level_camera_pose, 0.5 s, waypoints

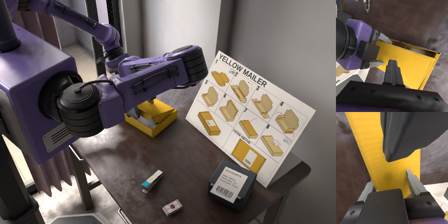R -95 886 1010, 13 98 16, 62 -21 76, 72. L -150 828 1065, 37 83 -42, -68 55 48, 0. Base. Camera 957, 0 67 74, 100 0 0
R476721503513598516562479576072 L463707516537583458432555548000 B500500500

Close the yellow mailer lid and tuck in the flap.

R476722502512598515562481576070 L460713512533584457430552548000
